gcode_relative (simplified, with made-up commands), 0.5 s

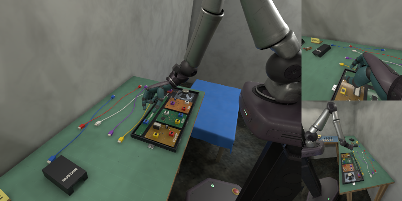R 504 42 135, 9 61 -79, 99 -15 -1, 15, tips 15 25 124, 15 68 125, 6 43 75, -10 40 66, -21 39 59. Base. Camera 362 635 557, 19 -82 -53, -97 -25 4

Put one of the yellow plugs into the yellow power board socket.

G91 G1 X73.5 Y63.7 Z-55.7 A4.8 B-0.5 C-1.2 S15.6
